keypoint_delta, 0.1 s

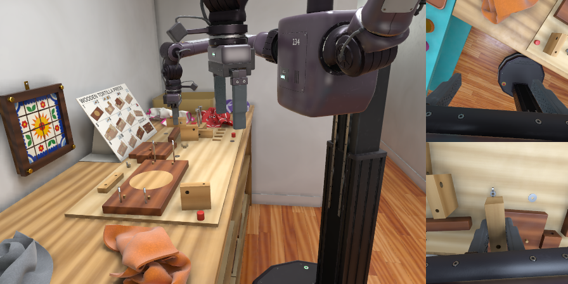R -170 321 1238, 0 100 0, -2 0 -100, 23. L 25 130 537, 0 100 0, -23 0 97, 110. Base. Camera 1279, -1 32 95, 100 4 0

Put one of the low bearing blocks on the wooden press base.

R501499499499500477500500524 L501500499 B527513547
